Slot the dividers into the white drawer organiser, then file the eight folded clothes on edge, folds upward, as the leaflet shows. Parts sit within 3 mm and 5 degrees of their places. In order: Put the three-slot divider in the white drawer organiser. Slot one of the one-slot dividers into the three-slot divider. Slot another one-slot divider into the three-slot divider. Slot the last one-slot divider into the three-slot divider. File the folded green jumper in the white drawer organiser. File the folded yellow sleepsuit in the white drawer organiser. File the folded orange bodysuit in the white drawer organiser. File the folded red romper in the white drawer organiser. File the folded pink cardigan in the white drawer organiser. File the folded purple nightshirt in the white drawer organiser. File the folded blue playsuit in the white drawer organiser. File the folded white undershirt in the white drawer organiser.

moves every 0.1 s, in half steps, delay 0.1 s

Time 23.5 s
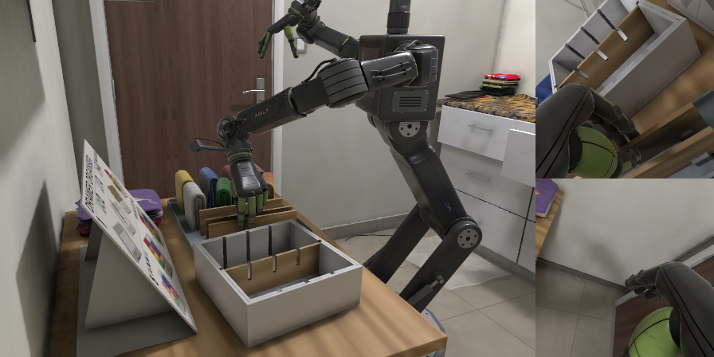C519 R504518627501600500400501491096t515488623i521606624m504606625r487607622l472604602e537496702 L483605479501600500460500592004t515464625i524446625m506445625r490460566l479461559e537525478

Lt502484494i498507497m500506497
Li498508497m500507497r500500497l501499497
Lr500500497l501499498
Ll501499498
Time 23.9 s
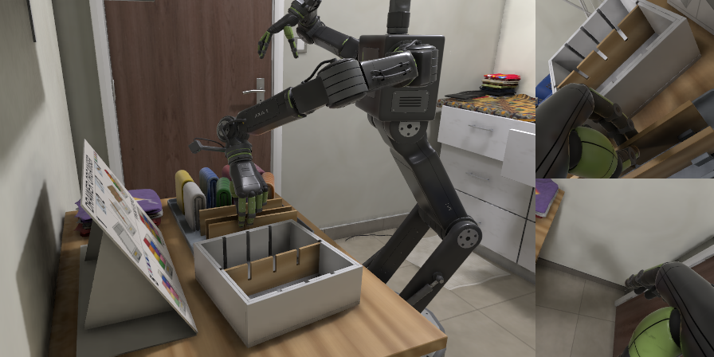C519 R504518627501600500400501491096t515488623i521606624m504606625r487607622l472604602e537496702 L483605479501600500460500592002t515462624i523446625m507446625r490460562l479460555e537525478

Lm499507497r500500497l500500498
L503492500
L503462500r500499497l500500498e502480496
L502430499e509460489
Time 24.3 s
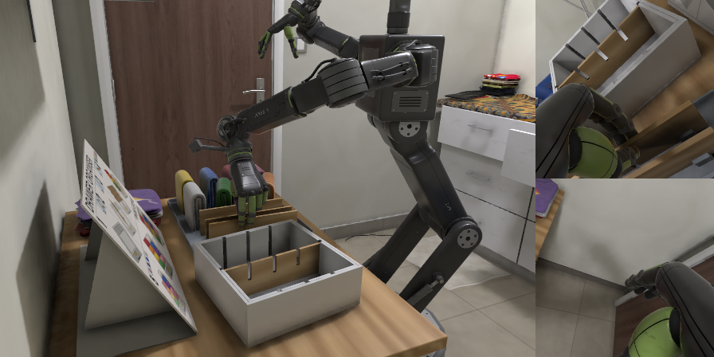C519 R504518627501600500400501491096t515488623i521606624m504606625r487607622l472604602e537496702 L483602479501600500460500592002t515462624i523446625m506446625r490460559l479460553e537523477

L505408496501506502500e517454483
L509404492500512500500r499499498l500499499e527454477
L517418483500522500500
L522440476499530498500
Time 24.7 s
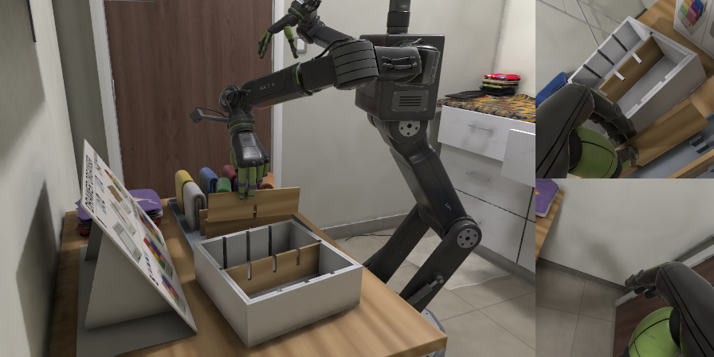C519 R504518628501600500400501491096t515488623i521606624m504606625r487607622l472604602e537496702 L484583477500600500470500595002t515462624i523446625m506446625r490458557l478459552e544514471

L525466474499534498500
L525486474502536499500
L525494474502536499500
L523496475499534498500
